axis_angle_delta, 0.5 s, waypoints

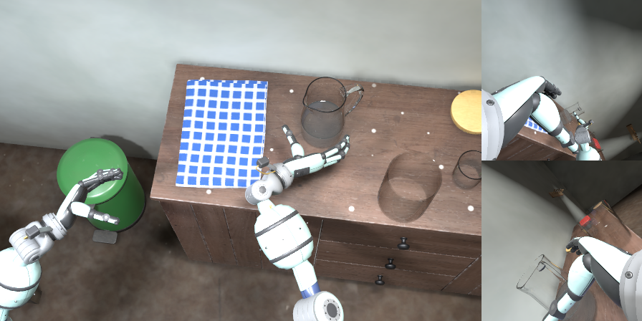R 796 -275 967, 98 -9 -16, -9 -100 1, 96, tips 15 -30 112, 21 124 112, 4 125 114, -13 124 110. L 532 160 1072, 18 -98 -4, -98 -18 4, 96, tips 15 12 123, 21 -106 124, 4 -106 125, -13 -107 122. Camera 86 -266 2473, 37 10 -92, 14 -99 -5

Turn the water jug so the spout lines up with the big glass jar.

right position: 4.0 -1.2 -1.9; thumb: 0.0 0.0 0.0; index: 0.0 0.0 0.0; middle: 0.0 0.0 -0.1; ring: 0.0 0.1 -0.1
left position: 0.0 0.0 0.0; rotation: -0.41 -0.82 0.39 0.1
